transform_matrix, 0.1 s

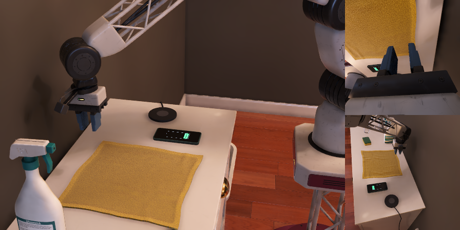R 769 547 144, -5 0 -100, 100 -5 -5, 26. Camera 327 1527 729, 19 -86 -47, -98 -21 0
matrix: 0.049 0.997 -0.054 0.769 0.999 -0.049 0.001 0.547 -0.001 -0.054 -0.999 0.144; gripper: 0.026

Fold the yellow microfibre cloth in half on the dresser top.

matrix: 0.051 0.997 -0.053 0.776 0.999 -0.051 0.001 0.557 -0.001 -0.053 -0.999 0.132
